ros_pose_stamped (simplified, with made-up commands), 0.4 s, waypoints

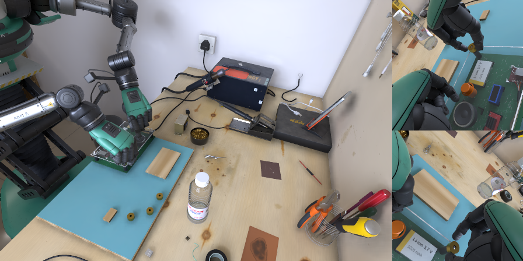R 592 -61 61, 0 -1 -100, 99 15 0, 10, tips 14 29 124, 16 64 125, 6 44 67, -10 41 59, -22 40 53. L 541 60 61, 1 0 -100, -82 57 -1, 32, tips 15 -14 124, 15 -79 125, 6 -43 74, -10 -40 66, -22 -39 60. Base. Camera 926 -399 558, -27 72 -64, 91 41 7
right_pose: {position: {x: 0.5916, y: -0.0608, z: 0.0608}, orientation: {x: 0.650, y: 0.760, z: -0.006, w: 0.004}}
right_gripper: {position: 0.0103}
right_thumb: {thumb_x: 0.0145, thumb_y: 0.0287, thumb_z: 0.1239}
right_index: {index_x: 0.0162, index_y: 0.0640, index_z: 0.1254}
right_middle: {middle_x: 0.0064, middle_y: 0.0440, middle_z: 0.0668}
right_ring: {ring_x: -0.0102, ring_y: 0.0413, ring_z: 0.0591}
right_little: {little_x: -0.0221, little_y: 0.0400, little_z: 0.0535}
left_pose: {position: {x: 0.5406, y: 0.0601, z: 0.0610}, orientation: {x: -0.464, y: 0.886, z: -0.002, w: 0.002}}
left_gripper: {position: 0.0321}
left_thumb: {thumb_x: 0.0151, thumb_y: -0.0142, thumb_z: 0.1243}
left_index: {index_x: 0.0148, index_y: -0.0792, index_z: 0.1254}
left_middle: {middle_x: 0.0061, middle_y: -0.0434, middle_z: 0.0741}
left_ring: {ring_x: -0.0098, ring_y: -0.0400, ring_z: 0.0658}
left_little: {little_x: -0.0215, little_y: -0.0389, little_z: 0.0595}
base: {forward: 0.0000, left: 0.0000, turn_left: 0.000}

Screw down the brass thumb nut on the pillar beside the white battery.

right_pose: {position: {x: 0.5940, y: -0.0618, z: 0.0601}, orientation: {x: 0.442, y: 0.897, z: -0.003, w: 0.002}}
right_gripper: {position: 0.0106}
right_thumb: {thumb_x: 0.0133, thumb_y: 0.0286, thumb_z: 0.1249}
right_index: {index_x: 0.0161, index_y: 0.0639, index_z: 0.1253}
right_middle: {middle_x: 0.0064, middle_y: 0.0441, middle_z: 0.0670}
right_ring: {ring_x: -0.0103, ring_y: 0.0412, ring_z: 0.0590}
right_little: {little_x: -0.0218, little_y: 0.0399, little_z: 0.0535}
left_pose: {position: {x: 0.5397, y: 0.0613, z: 0.0517}, orientation: {x: -0.464, y: 0.886, z: -0.003, w: 0.002}}
left_gripper: {position: 0.0330}
left_thumb: {thumb_x: 0.0160, thumb_y: -0.0137, thumb_z: 0.1248}
left_index: {index_x: 0.0159, index_y: -0.0793, index_z: 0.1254}
left_middle: {middle_x: 0.0061, middle_y: -0.0434, middle_z: 0.0742}
left_ring: {ring_x: -0.0099, ring_y: -0.0400, ring_z: 0.0659}
left_little: {little_x: -0.0213, little_y: -0.0390, little_z: 0.0595}
